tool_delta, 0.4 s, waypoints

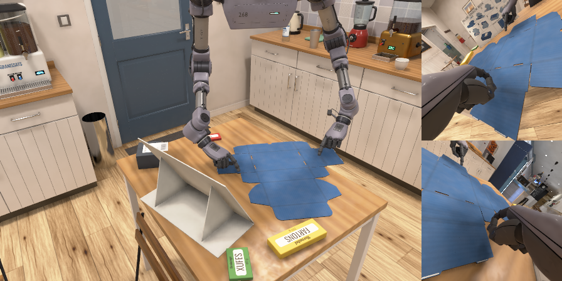R 31 791 1080, 18 98 -11, 83 -21 -51, 0, tips 32 78 95, 26 110 122, 5 40 64, -11 37 59, -27 36 55. L 516 785 1196, -10 99 -10, 67 14 73, 0, tips 32 -78 95, 26 -111 121, 5 -40 64, -11 -38 59, -27 -36 55. Base. Camera 810, -2 51 86, 100 4 0

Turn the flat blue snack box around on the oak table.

R501500500500500501500t500500500i500500500m500500500r500500500l500500500 L446468504496497485500t500500500i500501500m500501500r500500500l500500500 B500500500
